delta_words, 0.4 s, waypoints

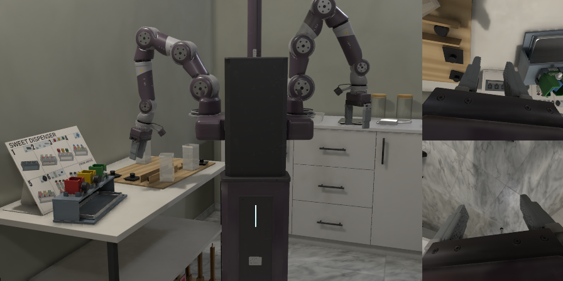R 578 293 1872, 0 100 0, -37 0 93, 94. L -322 439 1975, -25 97 4, -41 -7 -91, 43. Base. Camera 592, 0 19 98, 100 1 0

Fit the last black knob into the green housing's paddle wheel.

R away 1 L right 35 down 49 away 103 tipnear 4 cw 1 tipright 18 B500500500
